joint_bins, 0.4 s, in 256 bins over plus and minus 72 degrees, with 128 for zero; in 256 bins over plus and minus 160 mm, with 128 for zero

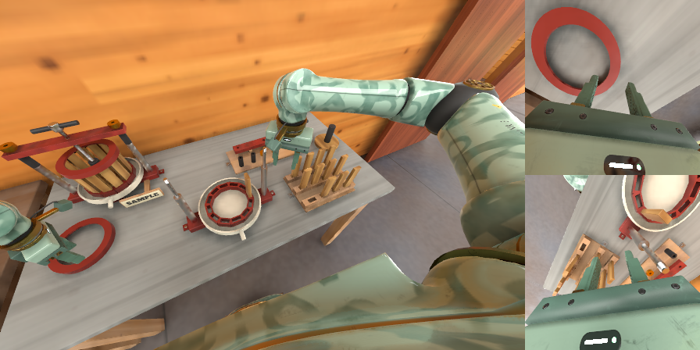R joints 90 47 -87 112 121 -110 -44, 443 -200 1008, 1 1 -100, 59 81 1, 44. L joints 71 69 -88 92 103 -82 -7, 436 441 862, -1 1 -100, -81 -58 0, 50. Torso joints 358. Base. Camera 131 -24 1389, 59 -20 -78, -32 -95 0

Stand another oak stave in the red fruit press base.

113 141 140 121 121 128 62 102 128 128 128 128 128 128 128 116 128 128 128 128
